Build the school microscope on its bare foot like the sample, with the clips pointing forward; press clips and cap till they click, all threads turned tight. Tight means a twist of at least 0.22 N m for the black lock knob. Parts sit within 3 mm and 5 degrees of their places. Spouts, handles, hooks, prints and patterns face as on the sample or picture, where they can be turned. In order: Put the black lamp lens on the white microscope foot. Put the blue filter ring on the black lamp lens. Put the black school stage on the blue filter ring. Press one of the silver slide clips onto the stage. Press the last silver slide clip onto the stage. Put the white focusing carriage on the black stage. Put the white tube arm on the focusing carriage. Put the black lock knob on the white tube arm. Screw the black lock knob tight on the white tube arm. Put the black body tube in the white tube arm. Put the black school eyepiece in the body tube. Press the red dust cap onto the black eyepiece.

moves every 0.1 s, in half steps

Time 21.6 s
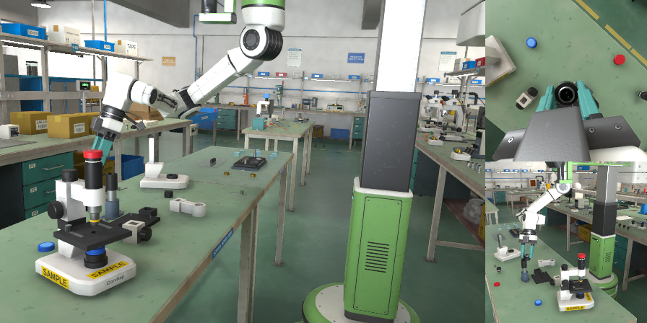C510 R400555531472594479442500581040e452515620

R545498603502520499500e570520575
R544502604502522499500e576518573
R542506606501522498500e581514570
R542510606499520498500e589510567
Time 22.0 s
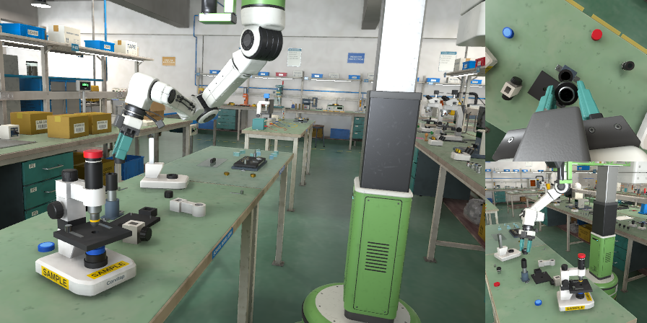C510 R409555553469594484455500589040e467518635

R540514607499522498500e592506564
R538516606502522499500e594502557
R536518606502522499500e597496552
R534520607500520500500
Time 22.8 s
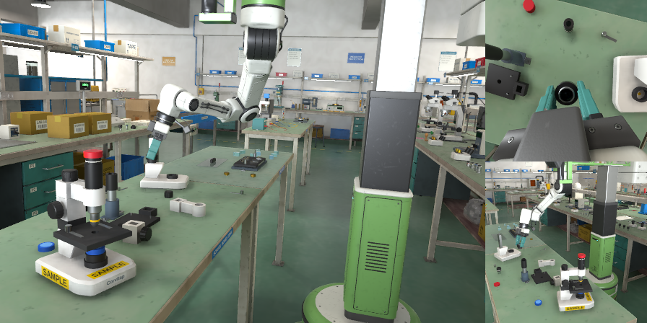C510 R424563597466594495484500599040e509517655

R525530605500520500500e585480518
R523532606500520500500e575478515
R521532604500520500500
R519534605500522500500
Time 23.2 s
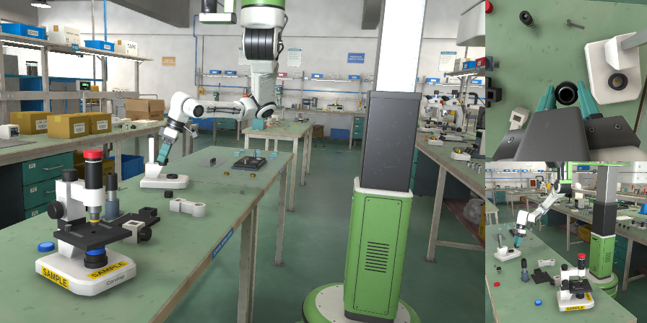C510 R429569619466594499499500600040e525513657

R516536604502522499500
R514538604502522499500
R509540600500520500500
R507540592500518500500
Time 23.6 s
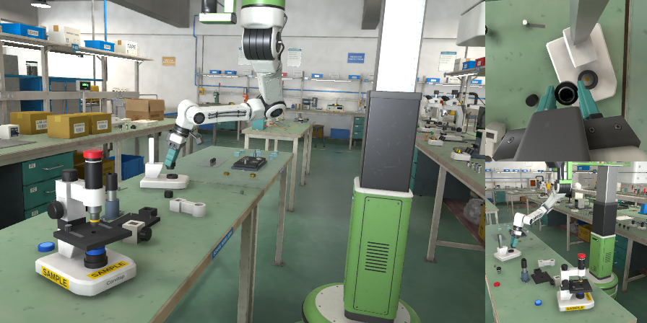C510 R432578641467594505514500599040e534512657

R502534570500514500500
R502526548502512499500
R501514523e500500500
hold
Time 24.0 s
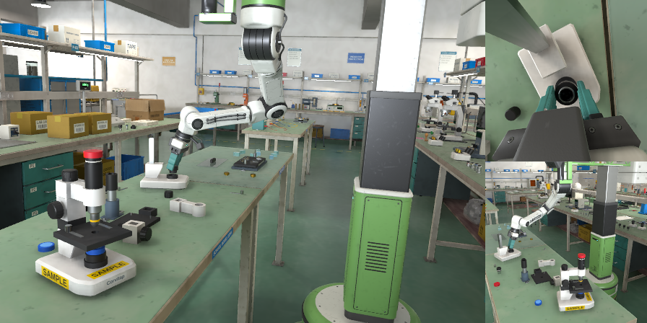C510 R432583652467594508523500597040e535512656

hold
hold
hold
R497506497499500502500
R496512495
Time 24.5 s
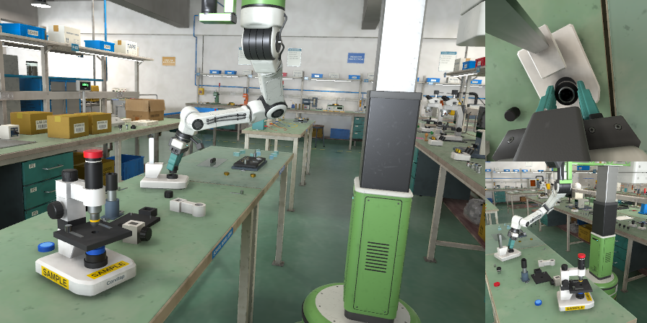C510 R432584652467594508522500597040e535512656

R497518497
R499518498
R499518498
R500518500
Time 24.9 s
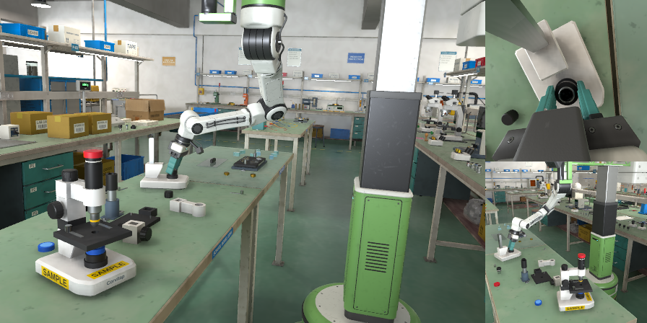C510 R431588651466594508522500597040e534515654

hold
hold
R502502499500500500515
hold
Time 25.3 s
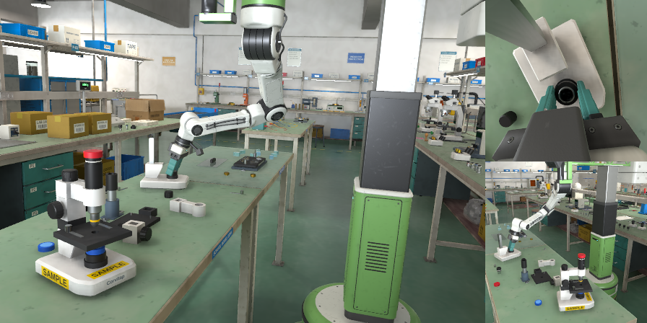C510 R431589651466594508522500597040e534515654

hold
hold
hold
hold
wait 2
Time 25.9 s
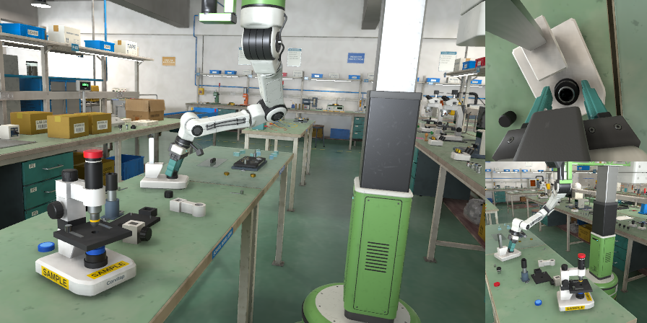C510 R432589651466594508522500597056e534515654

R508476498
R515452494500498500503
R510432484500494500500
R495426470500490500500
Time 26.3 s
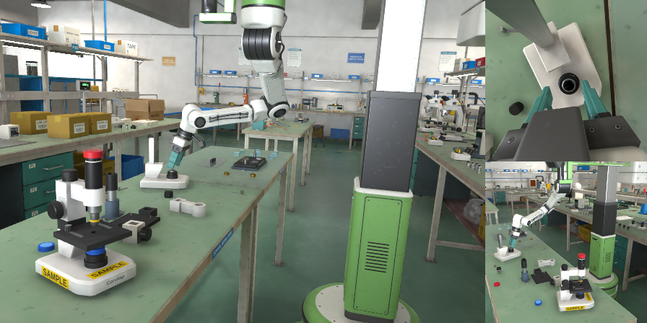C510 R433579649466594507520500598056e537512656

R472428448500486500500e466472527
R452438429500484500500
R438452418500482500500
R436466413500482500500
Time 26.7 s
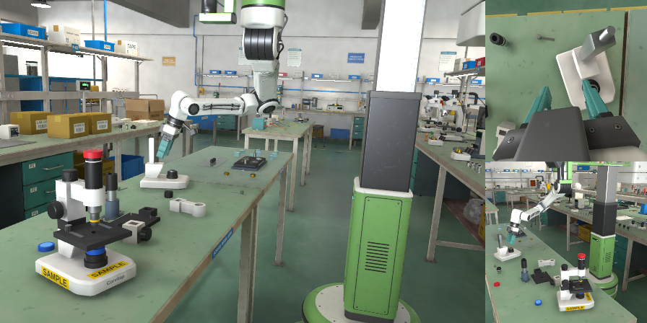C510 R423567634465594503508500600059e526508660

R437474408500482500500
R438480406500482500500e405506495
R440486403500482500500e405506489
R442492403498482501500e406510480
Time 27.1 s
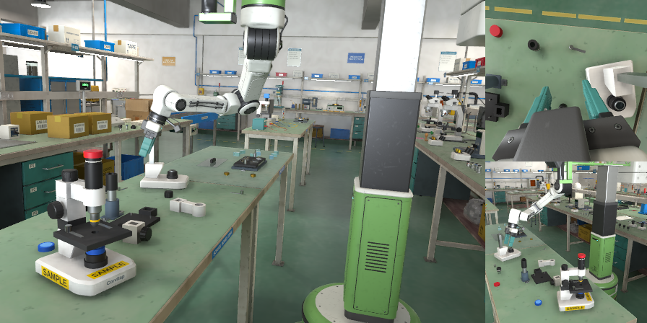C510 R410563614465594498495500600059e506510659

R445496400498482501500e408512473
R447498399501482502500e409510469
R451502398501482502500e411510462
R453504397500482500500e414510457
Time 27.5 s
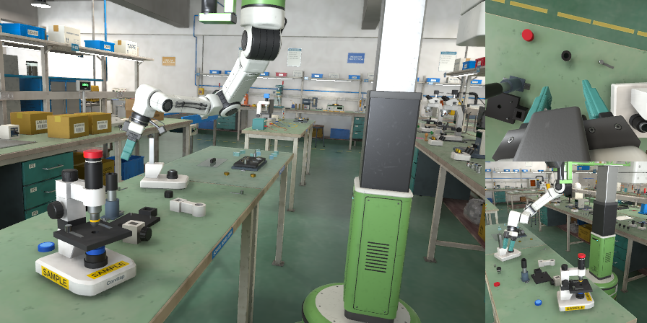C510 R399563593466594494482500598059e487512653

R456508396498482501500e417508452
R456510396499482502500e422506448
R460514395501482502500e425506443
R464516394500482500500e427504436
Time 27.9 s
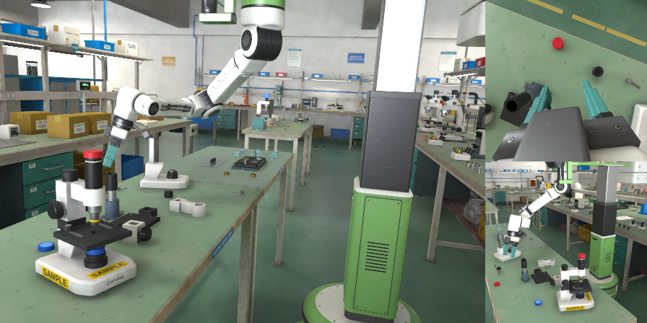C510 R390566571467594489469500595059e470513642

R468518393500482500500e432504435
R470518392499482502500e438504431
R474522391499482502500e443502427
R476522392498482501500e446500424
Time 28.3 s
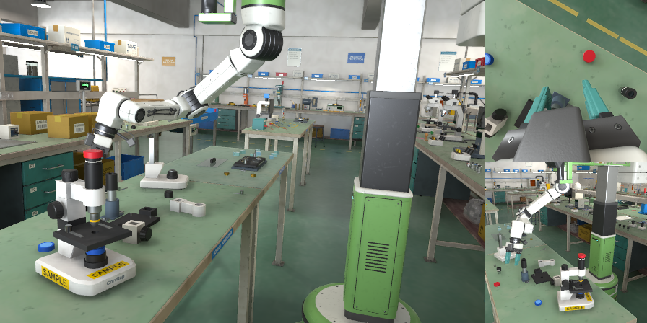C510 R384570548468594485457500590059e456514627

R480524391500482500500e449500421
R484526392501482502500e455500419
R488528391499482502500e461498418
R493528392498482501500e467498416
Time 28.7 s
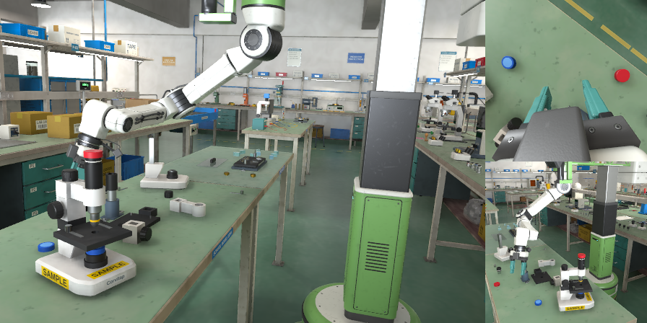C510 R380576525470594481446500584059e446513610

R497530392498482501500e472498412
R501532391501482502500e477498409
R506534394501484502500e483498407
R512536394498482501500e489498407
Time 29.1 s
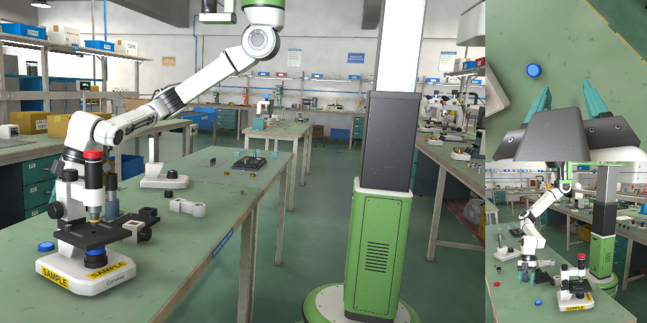C510 R381584503473594477435500576059e440513590

R516536399498482501500e495498412
R521536408498484501500e500500415
R519532430500488500500
R515524452500492500500
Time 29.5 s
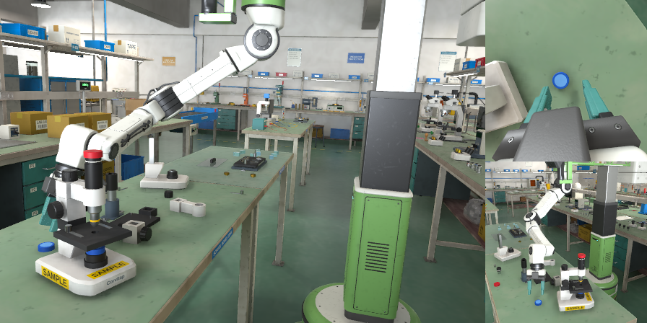C510 R384591485476594474428500569059e440512573

R507512475
hold
R500498500
hold
hold
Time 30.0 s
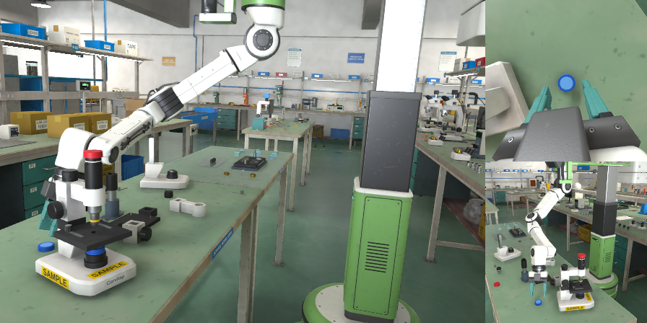C510 R385592483476593474427500568059e441513569

R494518495
R490536488501498502475
R492540486
R493532490
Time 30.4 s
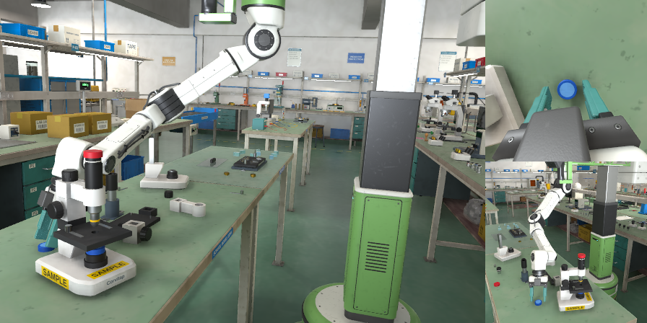C510 R383598481475593474426500568059e443514564

R494518495
hold
R501500502
hold
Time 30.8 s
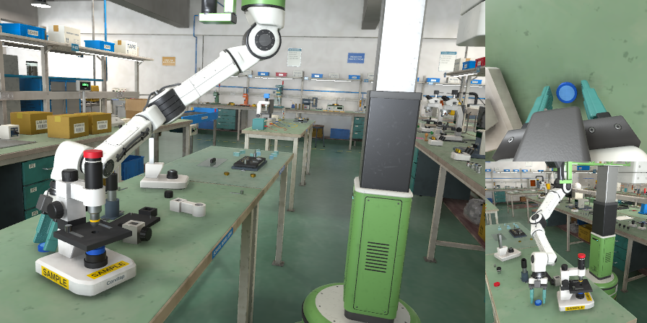C510 R383600481475593474427500568050e443514561

hold
hold
hold
hold
R502482501500500500496
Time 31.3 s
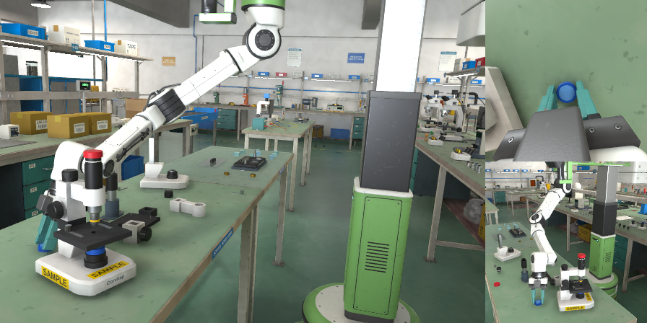C510 R383600481475593474427500568037e443514561

R509466508500502500500
R528460529500504500500e487504569
R548468555499506498500e498516597
R560474576499508498500e513528613
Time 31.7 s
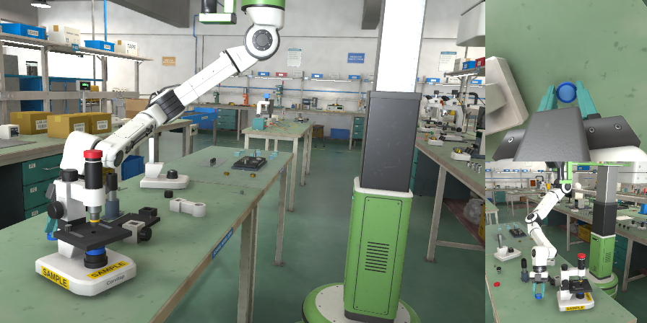C510 R388593487475593474428500570037e442515574

R566474587500508500500e526534615
R567476593500510500500e536534614
R564478596500510500500e543528608
R560480597499510498500e549522602
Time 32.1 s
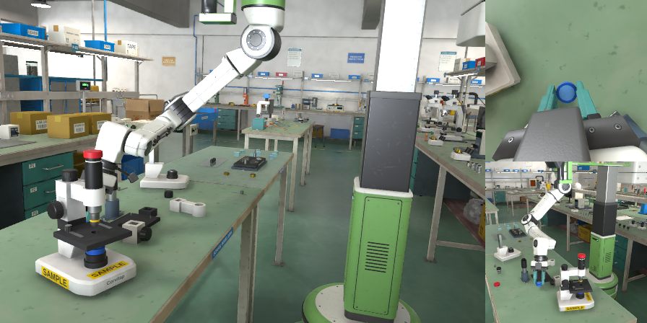C510 R402588505473593476433500574037e449522598

R557480600499510498500e553518599
R556480602502510499500e556512598
R554482605502508499500e558504595
R550482606502508499500e560494595
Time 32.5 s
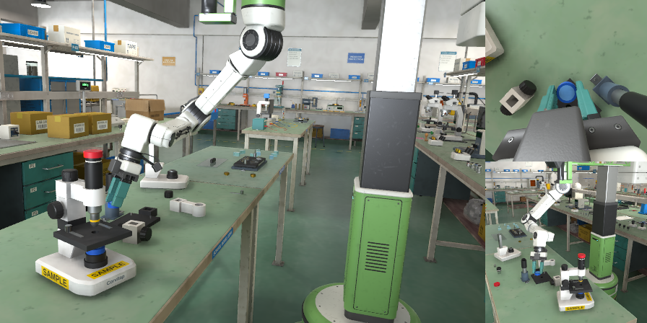C510 R414584526471593477438500579037e461525619

R547482607502510499500e562486594
R545482608499510498500e565480591
R543484608499510498500e569472590
R540484611502510499500e570464588
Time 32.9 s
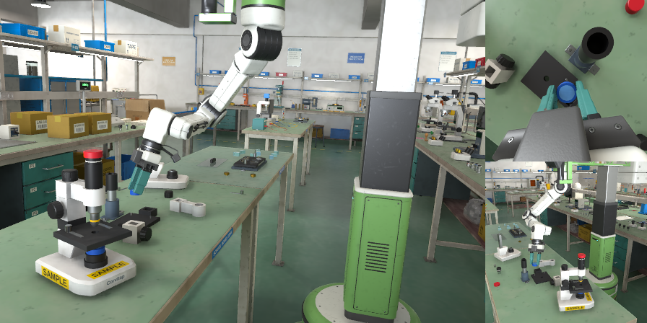C510 R423580548470593479444501583037e475521638

R536484612502508499500
R534486613502508499500
R532486614500510500500
R527488613499510498500
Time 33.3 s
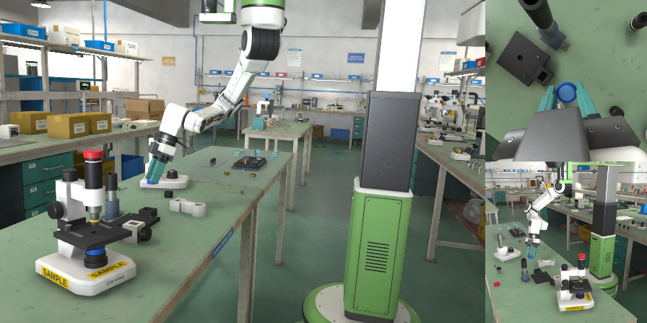C510 R430577572468593482450500586037e492511655

R524488614499510498500
R522490615502510499500e576432552
R518490616502510499500
R513494615500508500500
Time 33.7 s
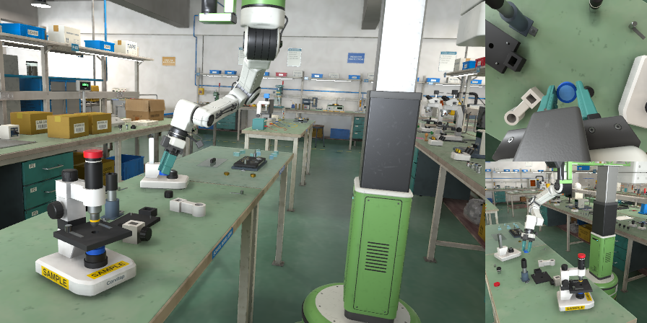C510 R435574596468593484456500590037e509497666

R510496616500508500500
R505498615500510500500
R499502617500510500500
R493506617500510500500e525440515
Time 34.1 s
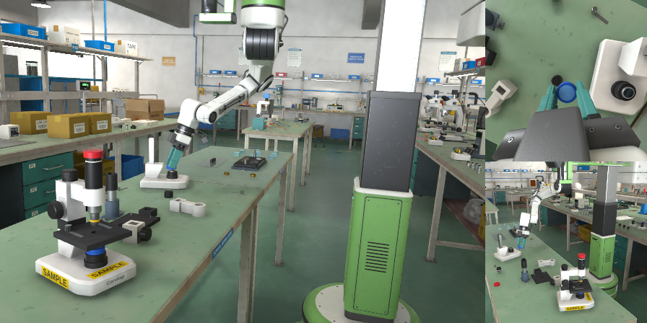C510 R436574620467593486462500593037e521484671

R489510616500510500500e516450512
R483516611502508499500e514480504
R480522602502508499500
R482524579500508500500
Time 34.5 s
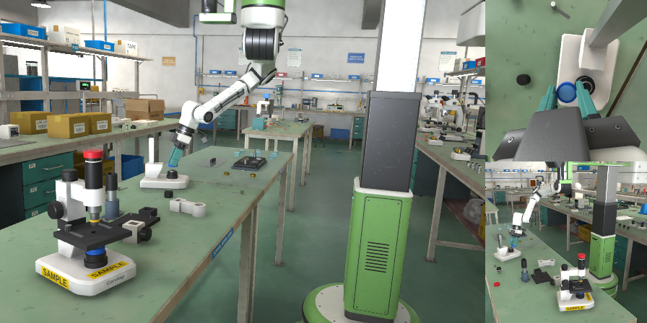C510 R433578643466593488468500595037e523478673

R485520555501506502500e499510498
R492512528e505516496
Re501510498
hold
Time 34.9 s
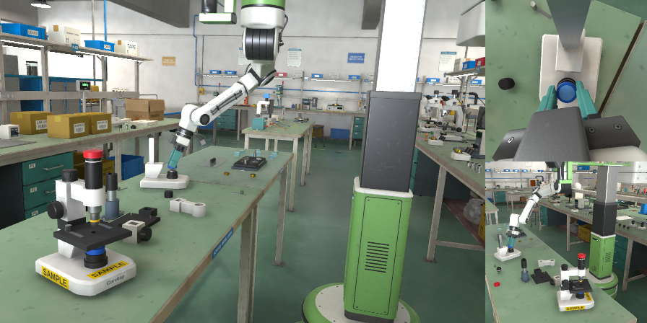C510 R431581651465593490470500596037e522480672

hold
hold
R499506498
R499512498
R502514499
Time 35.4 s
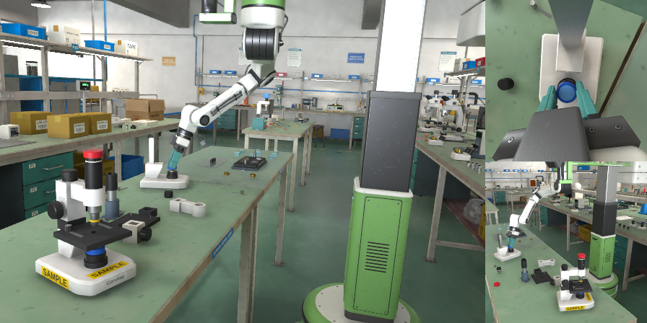C510 R431582651465593489470500596037e522481672

R502512499
R500512500
R500510500
R500506500
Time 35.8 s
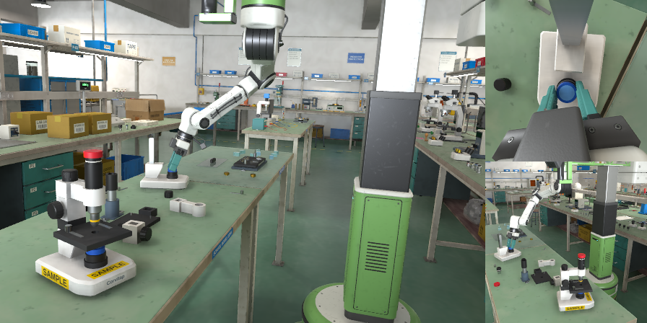C510 R431584651465593489470500596037e522483672

hold
hold
R500500500
hold
hold
hold
R500500500500500500515
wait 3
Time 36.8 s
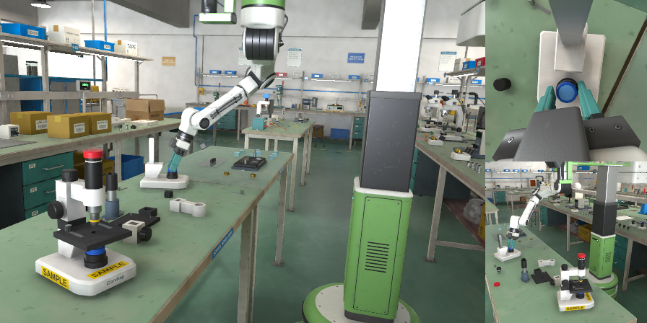C510 R432585651465593490470500596047e522483672

hold
hold
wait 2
R508478500500498500513
R515456495500496500500
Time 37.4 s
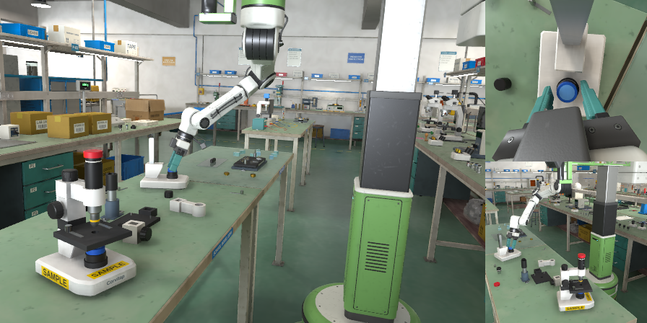C510 R432583651465593489470500595052e523482672

R514444471499486502500
R508448437497478505500
R504458407496472507500
R501470391496468507500
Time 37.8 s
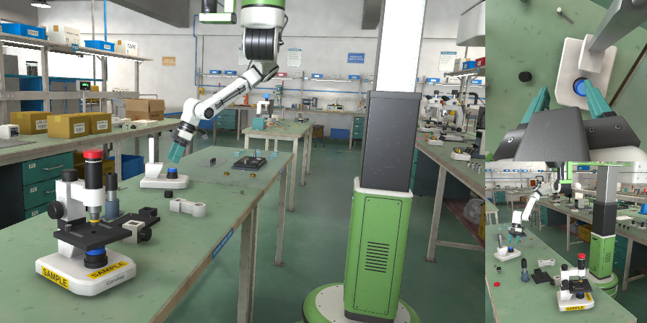C510 R434573639464592483457500590065e525475673

R497482384495466506500
R496490382495468506500e460516499
R498498382495468506500e457528496
R498502382493468506500
